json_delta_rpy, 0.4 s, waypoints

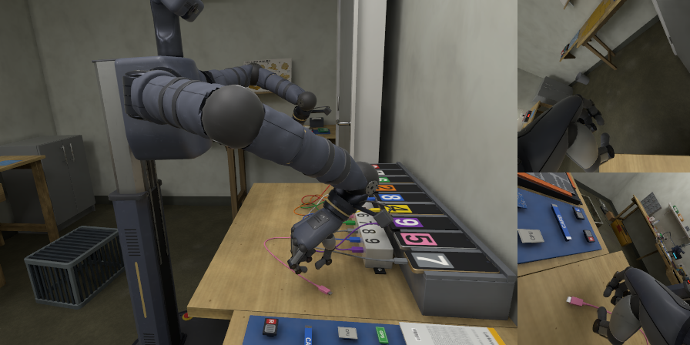R 419 -331 32, -8 17 -98, -90 -44 0, 9, tips 17 30 107, 18 64 108, 6 44 74, -10 40 66, -22 39 60. L 388 414 148, -18 -6 -98, 35 -94 0, 6, tips 18 -32 106, 18 -62 108, 6 -44 74, -10 -40 66, -22 -39 60. Base. Camera 388 -951 432, -11 96 -28, 99 9 -5

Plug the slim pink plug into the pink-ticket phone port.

{"right": {"position": {"x": -9.7, "y": 7.3, "z": 13.1}, "rotation": {"roll": -0.1, "pitch": 0.2, "yaw": 18.3}, "thumb": {"thumb_x": 0.7, "thumb_y": -0.4, "thumb_z": 0.1}, "index": {"index_x": -0.6, "index_y": -0.5, "index_z": -0.1}, "middle": {"middle_x": 0.2, "middle_y": -0.3, "middle_z": -0.2}, "ring": {"ring_x": -0.1, "ring_y": 0.7, "ring_z": -0.8}, "little": {"little_x": 0.4, "little_y": 0.1, "little_z": -0.7}}, "left": {"position": {"x": 0.2, "y": 0.0, "z": 0.0}, "thumb": {"thumb_x": -0.1, "thumb_y": 0.8, "thumb_z": -0.1}, "index": {"index_x": 0.1, "index_y": 0.2, "index_z": 0.7}, "middle": {"middle_x": 0.0, "middle_y": 0.2, "middle_z": 0.5}, "ring": {"ring_x": -0.1, "ring_y": 0.0, "ring_z": 0.1}, "little": {"little_x": 0.2, "little_y": 0.0, "little_z": 0.0}}, "base": {"forward": 0.1, "left": 0.0, "turn_left": 0.0}}
